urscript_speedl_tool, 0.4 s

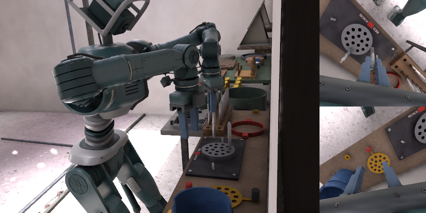R 56 340 832, 1 100 0, 59 0 81, 44. L 161 371 1106, 0 100 1, -20 -1 98, 11. Base. Camera 540, -3 30 95, 100 8 0

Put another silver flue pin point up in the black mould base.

speedl(in_tool([0.000, 0.000, 0.000, 0.00, 0.00, 0.00]), a=5) # right
rq_move(154) # right
speedl(in_tool([-0.014, -0.189, 0.024, 0.00, 0.00, 0.00]), a=5) # left
rq_move(255) # left
set_base([0.000, 0.000, 0.000])
